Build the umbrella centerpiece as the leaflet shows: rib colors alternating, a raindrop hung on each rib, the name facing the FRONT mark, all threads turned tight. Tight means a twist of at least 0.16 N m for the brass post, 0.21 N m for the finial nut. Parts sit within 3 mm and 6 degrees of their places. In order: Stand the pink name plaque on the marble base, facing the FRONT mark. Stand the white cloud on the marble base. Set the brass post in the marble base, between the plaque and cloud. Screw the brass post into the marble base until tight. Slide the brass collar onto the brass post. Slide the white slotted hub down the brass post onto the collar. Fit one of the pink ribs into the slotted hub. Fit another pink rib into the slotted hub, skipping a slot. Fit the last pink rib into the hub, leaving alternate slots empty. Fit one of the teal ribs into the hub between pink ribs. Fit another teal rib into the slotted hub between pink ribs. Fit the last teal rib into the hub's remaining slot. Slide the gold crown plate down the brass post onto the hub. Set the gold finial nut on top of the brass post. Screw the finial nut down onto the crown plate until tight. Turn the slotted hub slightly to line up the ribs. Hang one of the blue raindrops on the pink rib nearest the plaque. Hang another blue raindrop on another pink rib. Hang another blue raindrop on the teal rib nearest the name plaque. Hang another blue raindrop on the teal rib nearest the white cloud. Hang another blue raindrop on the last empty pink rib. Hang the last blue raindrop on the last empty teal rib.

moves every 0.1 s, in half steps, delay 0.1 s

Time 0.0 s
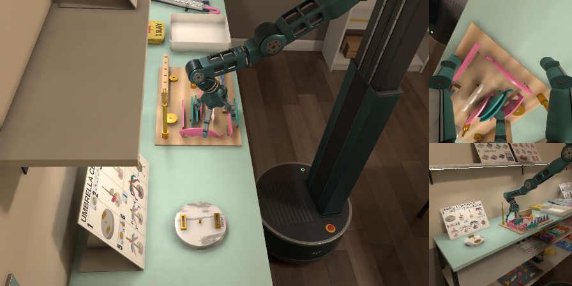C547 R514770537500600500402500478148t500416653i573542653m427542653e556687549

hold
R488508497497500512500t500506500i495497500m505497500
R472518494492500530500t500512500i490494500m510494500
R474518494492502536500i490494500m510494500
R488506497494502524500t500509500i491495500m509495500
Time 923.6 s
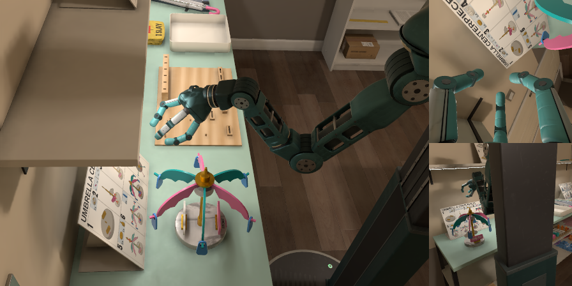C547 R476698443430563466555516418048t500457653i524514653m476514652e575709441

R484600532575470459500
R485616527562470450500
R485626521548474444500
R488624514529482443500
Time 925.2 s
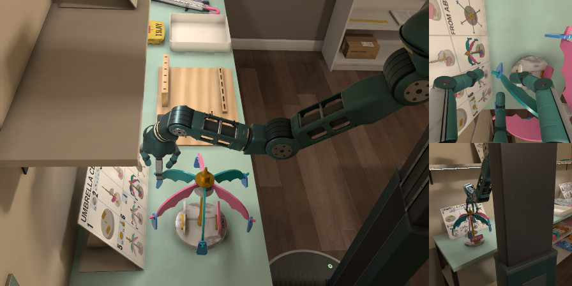C547 R473743451500600500588500453048t500457653i524514653m476514652e555693439

R501522498
R500530500
R500536500
R500538500
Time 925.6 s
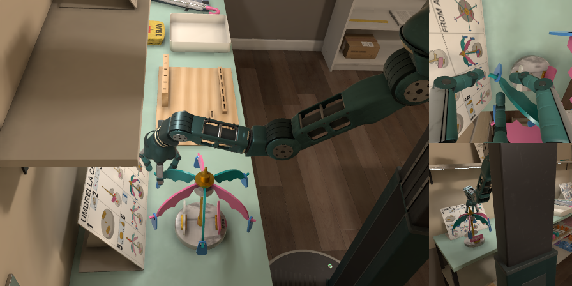C547 R474749451500600499588499453048t500457653i524514653m476514652e555693439

R500536500
R500530500
R500522500
hold
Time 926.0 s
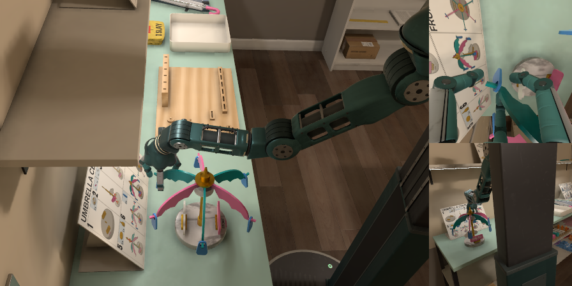C547 R474756451500600499588499453048t500457653i524514653m476514652e555693439

hold
R500500500
hold
Ri492495500m508495500
Ri492496502m508496502
Ri492495501m508495501
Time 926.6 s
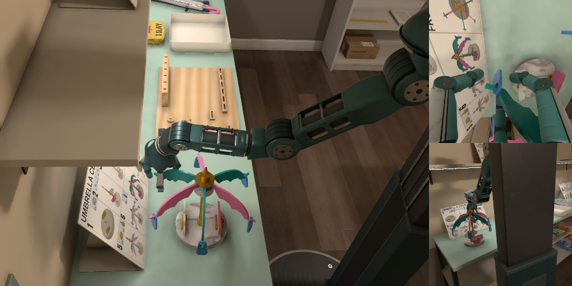C547 R474756451500600499588500453047t500457653i523513653m477513653e555693439

Ri491495499m509495499
hold
hold
hold
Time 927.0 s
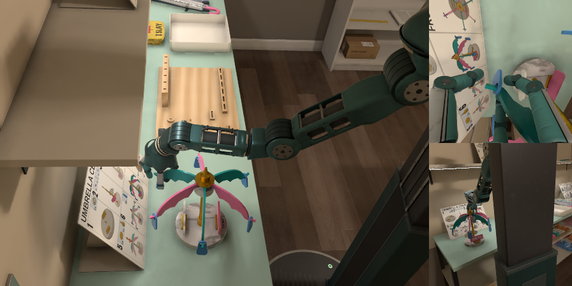C547 R474756451500600499588500453031t500457653i512507653m488507653e555693439

hold
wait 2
R496500501
R495500504
R493498504
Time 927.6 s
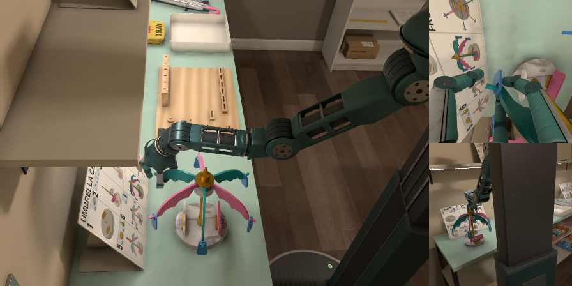C547 R473756451500600499588500453028t500458653i511506652m489506652e555693439

R495500504
hold
hold
hold
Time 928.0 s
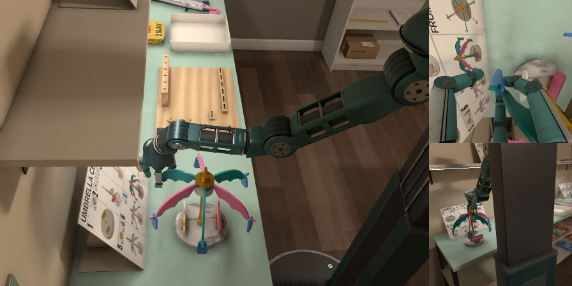C547 R472756452500600499588499453028t500458653i511506652m489506652e554692440

R498500501
R497498503
R495498504
R495498504
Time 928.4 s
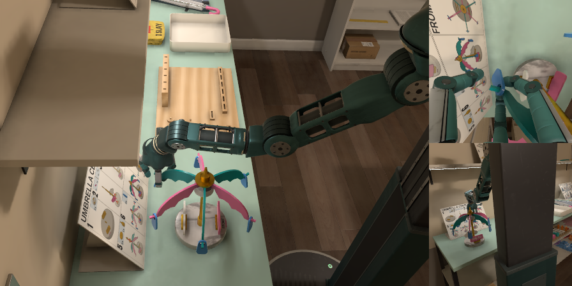C547 R472756452500600499588500453028t500458653i511506652m489506652e553691440

hold
hold
hold
hold
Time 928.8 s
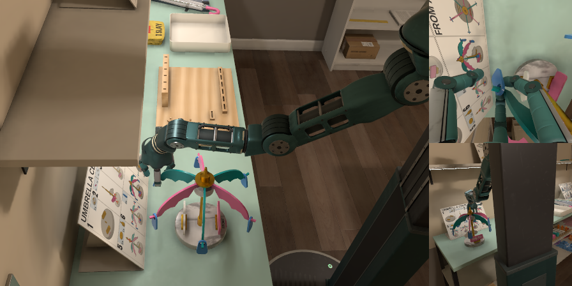C547 R471756452500600499588500453028t500458653i511506652m489506652e552690440

hold
R501500498
R503500497
hold
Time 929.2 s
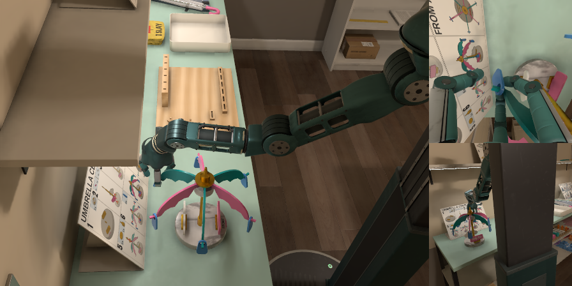C547 R472756452500600499588500453028t500458653i511506652m489506652e553691440

R504500499
R504500499
R504500499
R503500497
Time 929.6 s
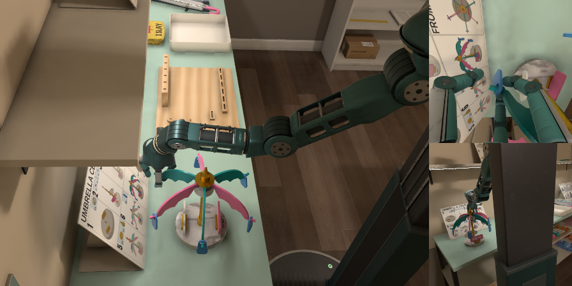C547 R472756452500600499588500453028t500458653i511506652m489506652e553692440

hold
hold
hold
Ri508505499m492505499
hold
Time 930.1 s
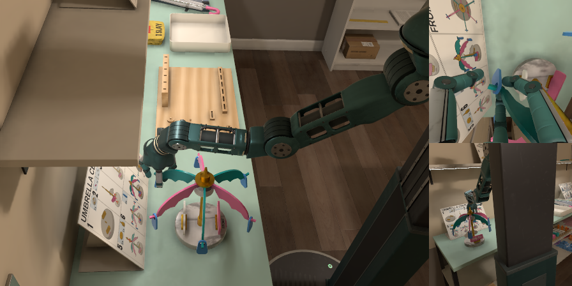C547 R473756451500600499588500453028t500458653i511506652m489506652e554692439

Ri509505500m491505500
Ri509505501m491505501
hold
hold
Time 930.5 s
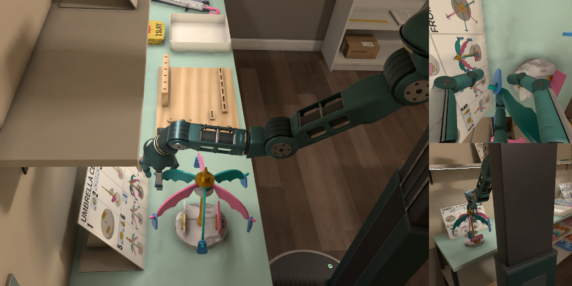C547 R473756451500600499588500453044t500458653i521512652m479512652e554692439

hold
hold
hold
R500484500
R500466500
